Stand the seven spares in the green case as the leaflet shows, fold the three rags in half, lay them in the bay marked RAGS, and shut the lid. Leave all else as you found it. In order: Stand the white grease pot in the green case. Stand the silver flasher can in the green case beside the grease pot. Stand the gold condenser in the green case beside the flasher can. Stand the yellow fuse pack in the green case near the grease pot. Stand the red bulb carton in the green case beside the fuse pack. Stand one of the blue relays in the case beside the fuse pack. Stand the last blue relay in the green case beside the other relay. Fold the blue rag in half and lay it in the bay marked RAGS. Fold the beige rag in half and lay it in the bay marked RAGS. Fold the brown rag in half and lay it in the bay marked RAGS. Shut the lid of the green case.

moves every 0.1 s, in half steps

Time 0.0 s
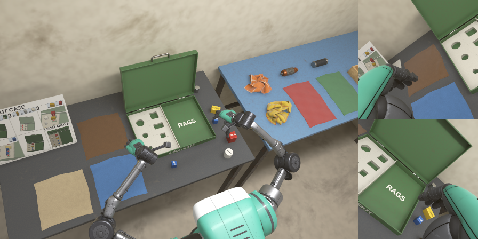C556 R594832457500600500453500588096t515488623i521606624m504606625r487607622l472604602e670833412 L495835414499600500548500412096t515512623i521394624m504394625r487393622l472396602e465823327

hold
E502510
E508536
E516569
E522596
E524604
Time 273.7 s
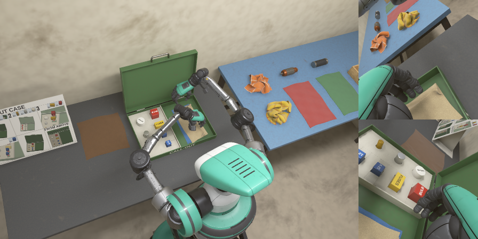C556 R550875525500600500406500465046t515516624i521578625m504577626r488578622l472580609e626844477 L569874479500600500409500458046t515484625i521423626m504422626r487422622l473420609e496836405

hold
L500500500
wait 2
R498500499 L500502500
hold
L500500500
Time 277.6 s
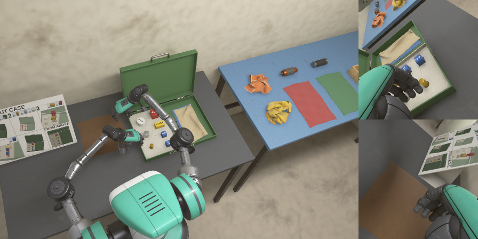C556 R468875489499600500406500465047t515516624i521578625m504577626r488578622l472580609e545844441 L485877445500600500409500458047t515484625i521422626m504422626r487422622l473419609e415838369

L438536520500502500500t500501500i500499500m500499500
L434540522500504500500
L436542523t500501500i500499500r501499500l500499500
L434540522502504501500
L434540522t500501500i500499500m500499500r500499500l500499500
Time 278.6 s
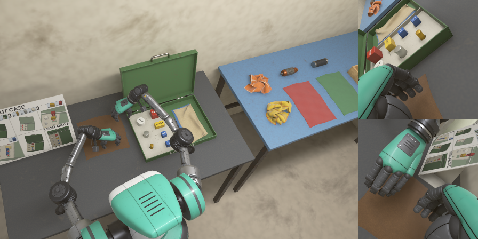C556 R468875489500600500406500465047t515516624i521578625m504577626r488578622l472580609e545843441 L454897456501600500407501464051t515486625i521420626m504420626r488420622l472417609e416848368

L475542510
L486538508
L490532505
L493526503
L496518502
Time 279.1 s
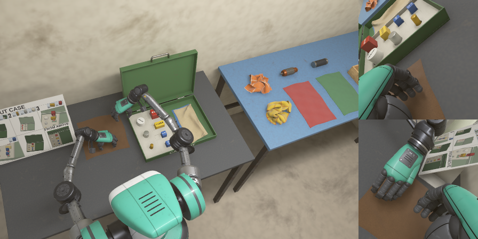C556 R468875490500600500406500465047t515516624i521578625m504577626r488578622l472580609e545843441 L449906458501600500407501464051t515486625i521420626m504420626r488420622l472417609e419852370

L497508501
hold
hold
L500500500
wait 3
L501502498
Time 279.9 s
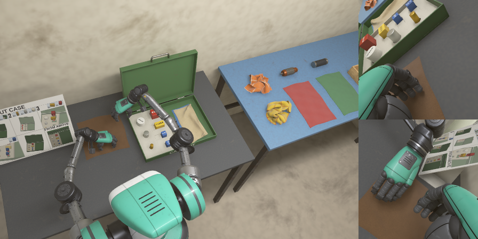C556 R468875490500600500406500465047t515516624i521578625m504577626r488578622l472580609e544843441 L449907458501600500407501464051t515486625i521420626m504420626r488420622l472417609e420852370

L499506497
L498508499
L498508499
L500508500
L500510500
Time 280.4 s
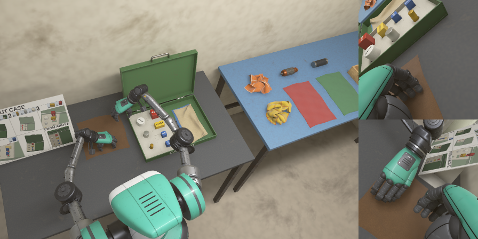C556 R468875489500600500406500465047t515516624i521578625m504577626r488578622l472580609e544843441 L449909458501600500407501464051t515486624i521420626m504420626r488420622l473417609e420853370

L500512500
L500510500m500499500
Lt501500500
hold
L498510499500500500500t501500500i500499500m500498500
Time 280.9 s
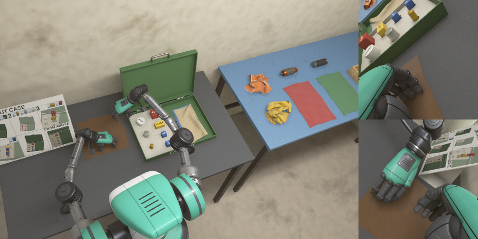C556 R468875489500600500406500465047t515516624i521578625m504577626r488578622l472580609e544843441 L449909458500600500407500464051t515487624i521420626m504420625r488420622l473417609e420853370

hold
hold
Lr500502500l500502500
L500510500t501494500i500503500m500502500r500506500l500506500
L502508501t501488499i500506499m500504499
L504510500t502477496i499512498m500506499
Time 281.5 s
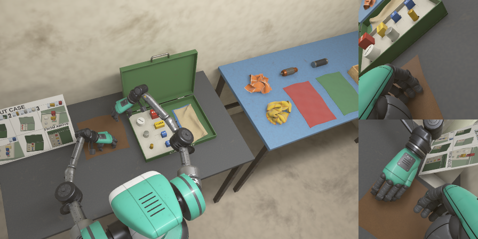C556 R468875489500600500406500465047t515516624i521578625m504577626r488578622l472580609e544843441 L449909458500600500407500463048t515485624i521423625m504422625r488425622l472423609e420853370

Lt503468492i499516497m500508498r500502500l500502500
L508508503t503469492i499514498m500508499r500503500l500503500
L506506501t501484496i500510499m500507500r500506500l500506500
L502506501t499501502i500505500m500505500r500507500l500508500
L498508499t499506504m500503501r500507500l500507500
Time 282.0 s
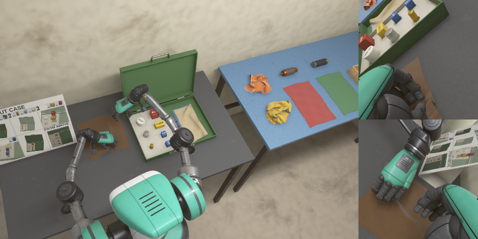C556 R469875490499600500406500465047t515516624i521578625m504577626r488578622l472580609e545843441 L451909459501600500407501464007t517457619i520437623m504433624r488432622l472431609e421853371

L498508499t499510504i500499501m500500501r500502500l500502500
L500508500t499513504i501496502m500499501r500498500l500498500
Lt499515503i501493502m500497501r500495500l500495500
L502510501t499512502i501492502
Lt499512502i500491502
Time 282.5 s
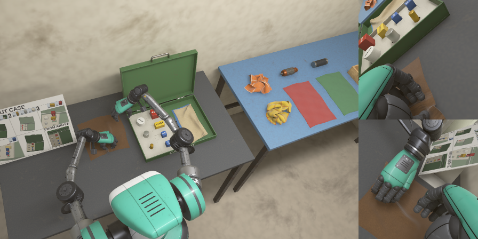C556 R468875489500600500406500465047t515516624i521578625m504577626r488578622l472580609e544843441 L451909459501600501407501463019t516469623i521437624m504432624r488430622l472428609e421853371

Lt499512502i500490502m500497501
Lt499513502i500489502m500497502
Lt499513502i501488502m500497502
Lt499513502i501489502m500496502
Lt499512502i501490501
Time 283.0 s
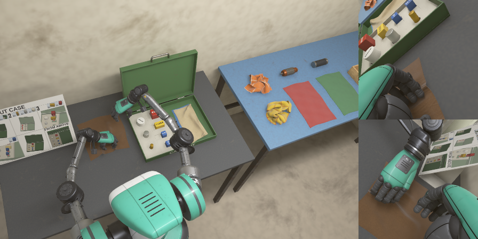C556 R468875489500600500406500465047t515516624i521578625m504577626r488578622l472580609e544843441 L451909459501600501407501464029t515475624i521431625m504431625r488429622l472428609e422853371

Lt499512502i501490501
hold
Li500495501
Lt499511501i500498501
Li500499501
Li499500500m500497500
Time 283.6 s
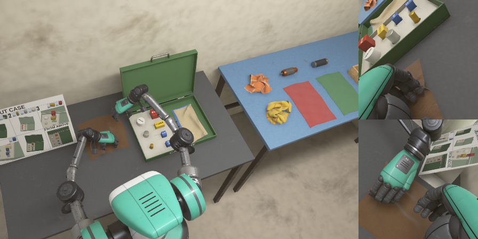C556 R468875489499600500406500465047t515516624i521578625m504577626r488578622l472580609e545843441 L452909459501600501407501464035t515477625i521425626m504429626r488429622l472428609e422853371

Li500501500
Li500502500
Lt500504501r500502500l500502500
L497500501500500500500t501495499i500505499m500503499r500505500l500505500
L496500500t501489498i500508498m500505499
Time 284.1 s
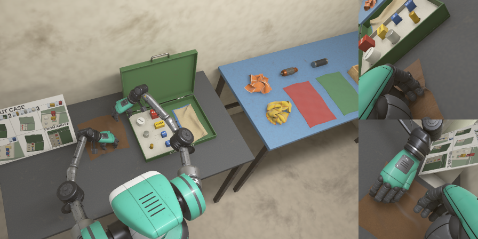C556 R468875489500600500406500465047t515516624i521578625m504577626r488578622l472580609e545843441 L452909459501600500407501464032t515476624i521429626m504429625r488433622l472431609e422853371

L492498497t501488497i499508498m500505499
L492488495499500502500t500493498r500502500l500502500
L492476495t500499500i500501500r500502500l500502500
L485472493t499510502i500496501m500498500r500495500l500495500
L476478490m500497501
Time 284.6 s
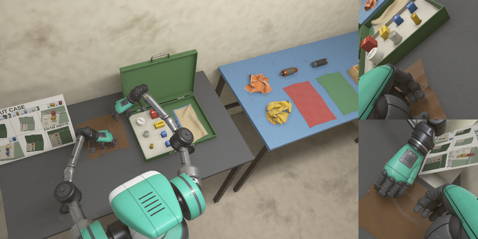C556 R468875489499600500406500465047t515516624i521578625m504577626r488578622l472580609e544843441 L449905458500600500407500464025t515472624i521432625m504432625r488432622l472430609e419852370

L480486490i500497501
hold
hold
hold
L485498493499500502500
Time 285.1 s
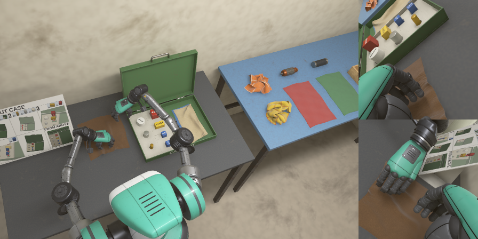C556 R468875490500600500406500465047t515516624i521578625m504577626r488578622l472580609e545843441 L447904457500600500407500464032t514477624i521430626m504430626r488430622l472428609e417851369

L469498485498500503500
L453496477499500506500
L446496473499500506500
L440496472497500508500
L440498472496500507500
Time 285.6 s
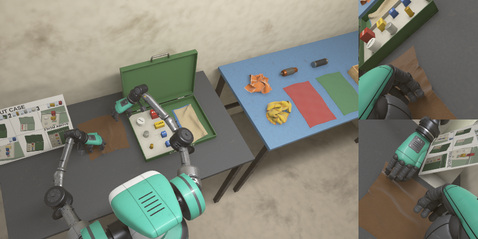C556 R468875489500600500406500465047t515516624i521578625m504577626r488578622l472580609e544843441 L434903451494600498407494464032t515477624i521430626m504430626r488430622l472428609e411851364

L449504475497500505500
L460512482498500503500
L474518488
L484518492499500502500
L492516495
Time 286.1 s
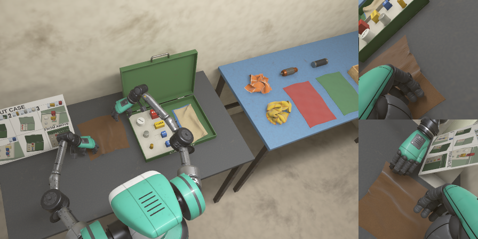C556 R468875490500600500406500465047t515516624i521578625m504577626r488578622l472580609e545843441 L425906448492600497407491464032t515477624i521430626m504430626r488430622l472428609e408852361

L495512497
L497508498
hold
L500500500
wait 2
L500500500
L500502500
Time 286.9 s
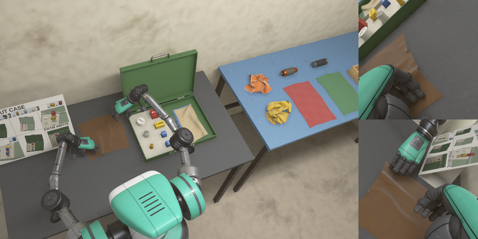C556 R468875490500600500406500465047t515516624i521578625m504577626r488578622l472580609e544843441 L425908447492600497407491464032t515477624i521430626m504430626r488430622l472428609e408853361

L500504500
L498506499
L494506499
L488506497
L485506498
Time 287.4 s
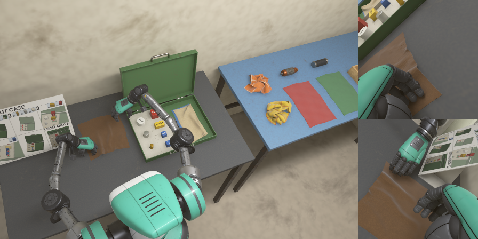C556 R468875489499600500406500465047t515516624i521578625m504577626r488578622l472580609e545843441 L424908447493600497407492464033t515477624i521428626m504430626r488430622l472428609e408853361

L482506498
L479506499i500504499
L478506498i500506499
L479504499
L481504497i499507499
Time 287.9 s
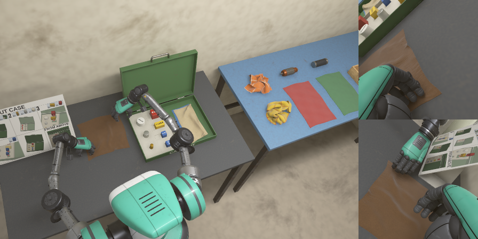C556 R468875489500600500406500465047t515516624i521578625m504577626r488578622l472580609e545843441 L420908447493600497407492464033t514477624i521429625m504429626r488430622l472428609e408853361

L481504497
L482504498
L487504499i500499500m500503499
Li500497500
Lm500504499
Li500498501
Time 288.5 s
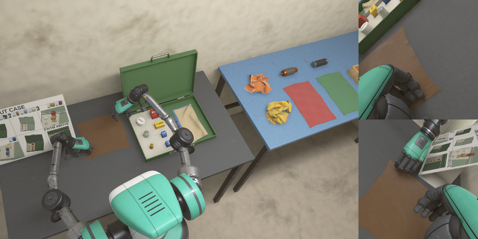C556 R468875489500600500406500465047t515516624i521578625m504577626r488578622l472580609e544843441 L418908447492600497407492464032t514477624i521431625m504429625r488430622l472428609e409852361

Lm499503500
Li501498501m499503500
Lm500500501
L500500500500500500500t501501500i501497500m500497500r500499500l501499500
L501496498
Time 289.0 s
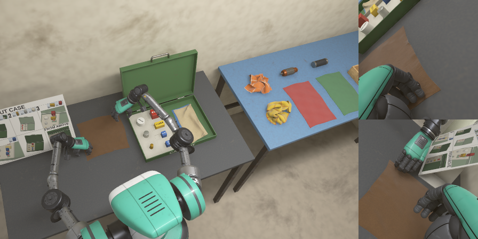C556 R468875489500600500406500465047t515516624i521578625m504577626r488578622l472580609e544843441 L417908447492600497407492464032t515477624i521430625m504430625r488429622l473427609e409852361

L503490499t500502500i500495500m500496500r500498500l500497500
L506484501t500502500r500497500
L514480504t500503500m500497500r500497500l500497500
L530484509501500498500t500505500i500497500m500496500r500495500l500496500
L544488516502500497500t500503500i500499500m500497500r500498500l500497500
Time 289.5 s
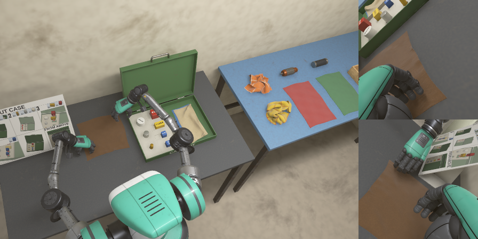C556 R468875489500600500406500465047t515516624i521578625m504577626r488578622l472580609e544843441 L422905448493600497407493464042t515482624i521424625m504425625r488424622l472422609e409851361

L555494521501500494500t500506500i500495500m500494500r500494500l500494500
L560496521501498494500t500502500i500498500m500498500r500498500l500498500
L560496521503498492500t500507500i500493500m500493500r500493499l500494500
L558496520504500493500t500502500i500498500m500498500r500498499l500498500
L558496520503500495500t500507500i500493500m500494500r500494500l500494500
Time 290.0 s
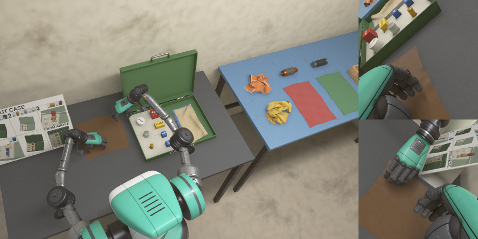C556 R468875490500600500406500465047t515516624i521578625m504577626r488578622l472580609e544843441 L437904454499600499407498463054t515488624i521419625m504418625r488418621l472416609e413853365

L554498520503500495500t500506500m500495500r500495500l501498500
L544506516r500495500e518500513
L533514511l500498500
L525516509l500499500
L519516507l500498500
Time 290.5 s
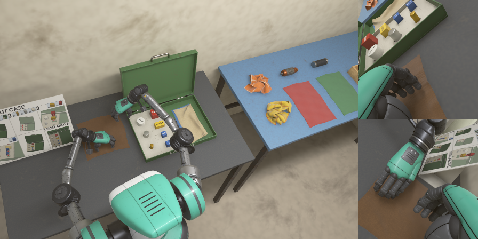C556 R468875490500600500406500465047t515516624i521578625m504577626r488578622l472580609e544843441 L446906457500600500407501463065t515493624i521414625m504413625r488412621l473412610e418854368

L513512506
L510508504
hold
hold
hold
L498502499
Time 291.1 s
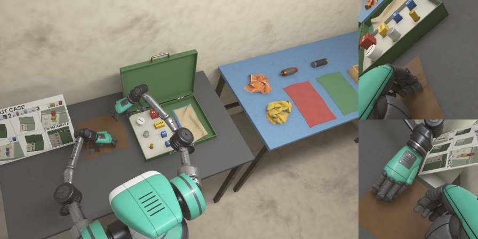C556 R468875489500600500406500465047t515516624i521578625m504577626r488578622l472580609e544843441 L448908458500600501407501463065t515494624i521414625m504413625r488412621l473411609e419854369

L500506500
L500508500
L501508498
L501508498
L499510497
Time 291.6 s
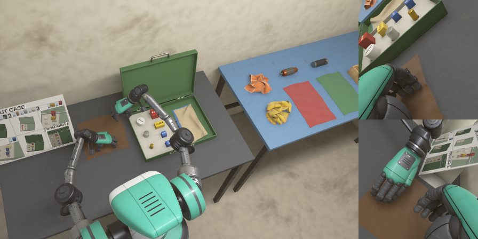C556 R468875489500600500406500465047t515516624i521578625m504577626r488578622l472580609e544843441 L448909458500600501407501463066t514494624i521414625m504414625r488412621l473411609e420855369

L498510499i500499500
hold
Lt501499500m501499500
hold
Lt501499501
Li499499500
Lt502499501
Lt501496500i500501500m500501500r500505500l500504500
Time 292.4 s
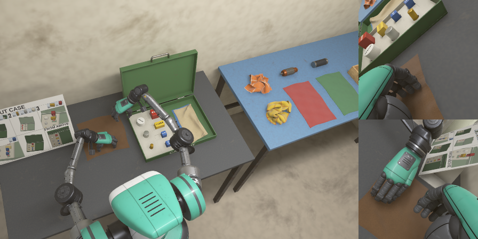C556 R468875489500600500406500465047t515516624i521578625m504577626r488578622l472580609e544843441 L448909458500600501407500463066t514494625i521413625m504413625r488413621l473411609e420855369

L497510498t501488500i500506500m500503500r500506500l500506500
L495508497t502478498i500511500m500506500
L495508497t502467495i500517499m500509499
L497508498t503467493i500517498m500509499r500503500l500502500
L495508497t502481495i500515498m500510499r500509500l500508500
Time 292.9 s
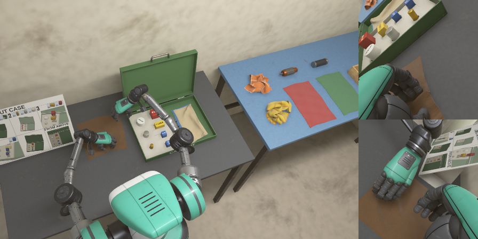C556 R468875489500600500406500465047t515516624i521578625m504577626r488578622l472580609e544843441 L448909458501600501407501463022t517461620i521425625m504423624r488420621l473418609e420855369

L490508496t500496499i500511498m500506499r500507500l500506500
L489508495t499511504i500502500m500500501r500501500l500501500
L489506495t498521505i500495501m500495501r500496500l500496500
Lt498523504i500494501m500494501r500496500l500496500
L492508497t499514502i500497501m500498501r500499500l500499500
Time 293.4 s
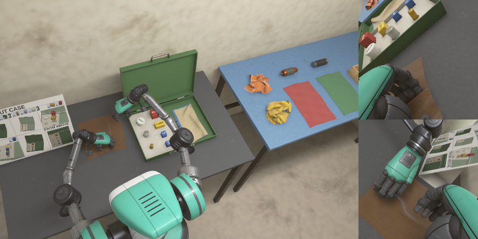C556 R468875489500600500406500465047t515516624i521578625m504577626r488578622l472580609e544843441 L446909457501600501407502463038t515476623i521424625m504422625r488422621l472419609e419855368

L492508497t499512501
Lt499512501
Lt500511501i500499500
Lt500510501
hold
Lt500510501m499502499
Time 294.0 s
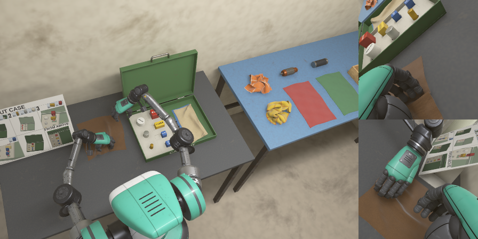C556 R468875489499600500406500465047t515516624i521578625m504577626r488578622l472580609e545843441 L446909457501600501407501463044t515481624i521423626m504422626r488422621l472420609e419855368

Lt500501500i500502499r500505500l500505500
L497512498t501494499i500505499m500502499r500507500l500507500
L500512500t501485498i500509499m500504500
L504510500t502476494i500513498m500506499
L508512503t503470491i500516496m500508498r500502500l500502500
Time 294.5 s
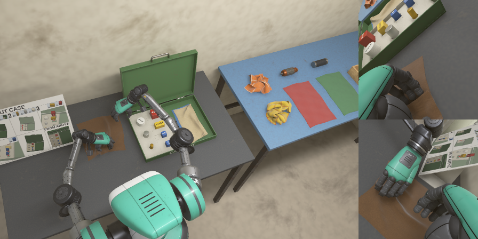C556 R468875489500600500406500465047t515516624i521578625m504577626r488578622l472580609e544843441 L446909457500600501407501463028t515471623i521429625m504427625r488429621l472427609e419855369

L508510503i500515497m500508499r500504500l500504500
L504508500t501491498m500506500r500506500l500506500
L501508498t499502502i500507499m500504500r500506500l500506500
L498510499t499506504i500504500m500502500r500506500l500506500
L498510499t498509505i500502501m500501501
